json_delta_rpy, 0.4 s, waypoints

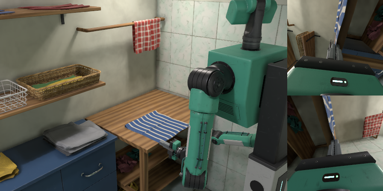R 518 -186 4, 99 15 5, -4 -2 100, 2. L 477 101 0, 99 15 4, 4 0 -100, 2. Base. Camera -576 1069 894, 73 -57 -38, -62 -78 0

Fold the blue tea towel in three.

{"right": {"position": {"x": -32.9, "y": -3.8, "z": 7.9}, "rotation": {"roll": -0.4, "pitch": 3.0, "yaw": 0.0}, "grip": 0.00}, "left": {"position": {"x": -32.0, "y": -5.2, "z": 7.7}, "rotation": {"roll": -0.1, "pitch": 3.4, "yaw": 0.0}, "grip": 0.00}}
